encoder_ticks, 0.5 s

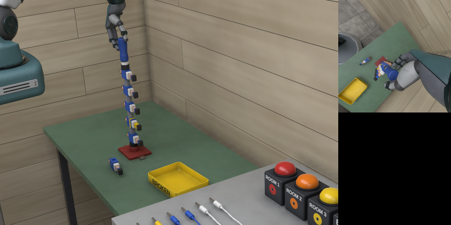R joints -31 44 81 55 -62, 537 265 1123, 3 -60 -80, -4 80 -60, 50, tips 15 14 124, 22 79 125, 4 79 125. Torso joints 832. Base. Camera -279 -1469 1600, 46 81 -37, 85 -52 -8
1691,2551,2972,2669,1345,50,15,14,124,22,79,125,4,79,125,832,0,0,2048

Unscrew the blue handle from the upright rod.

1738,2565,2947,2683,2060,50,15,13,124,22,79,125,4,79,125,832,0,0,2048
